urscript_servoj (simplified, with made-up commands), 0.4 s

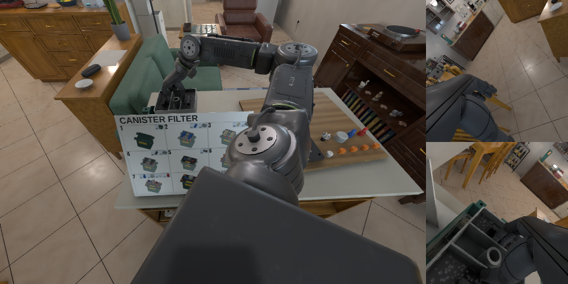R joints 61 93 -61 98 107 -59 -26, 451 -463 1022, -7 1 -100, 89 46 -5, 40, tips 12 14 105, 21 66 105, 5 66 105, -8 35 47, -18 35 43. L joints -19 135 38 104 109 -60 44, 515 242 1244, 0 0 -100, -100 0 0, 81, tips 13 10 103, 18 -89 104, 3 -90 105, -11 -90 102, -24 -88 86. Torso joints 740. Base. Head -63 52. Camera 88 -69 1403, 28 -55 -79, -89 -45 0
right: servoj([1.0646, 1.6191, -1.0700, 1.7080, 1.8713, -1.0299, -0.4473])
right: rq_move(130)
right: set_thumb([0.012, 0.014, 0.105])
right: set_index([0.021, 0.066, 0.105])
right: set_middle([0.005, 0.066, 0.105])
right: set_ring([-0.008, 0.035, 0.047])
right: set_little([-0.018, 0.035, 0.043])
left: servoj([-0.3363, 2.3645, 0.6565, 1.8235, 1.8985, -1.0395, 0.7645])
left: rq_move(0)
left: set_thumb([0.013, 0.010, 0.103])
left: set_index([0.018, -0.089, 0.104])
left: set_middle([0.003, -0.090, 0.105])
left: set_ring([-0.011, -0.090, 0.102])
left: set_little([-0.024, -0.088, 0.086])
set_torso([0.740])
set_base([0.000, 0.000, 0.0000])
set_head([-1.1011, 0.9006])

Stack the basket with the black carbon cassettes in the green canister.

right: servoj([1.0613, 1.6045, -1.0708, 1.6984, 1.8784, -1.0354, -0.4797])
right: rq_move(176)
right: set_thumb([0.017, 0.055, 0.088])
right: set_index([0.018, 0.044, 0.100])
right: set_middle([0.005, 0.045, 0.098])
right: set_ring([-0.009, 0.036, 0.047])
left: servoj([-0.3353, 2.3632, 0.6561, 1.8246, 1.8984, -1.0398, 0.7644])
set_head([-1.0993, 0.9006])
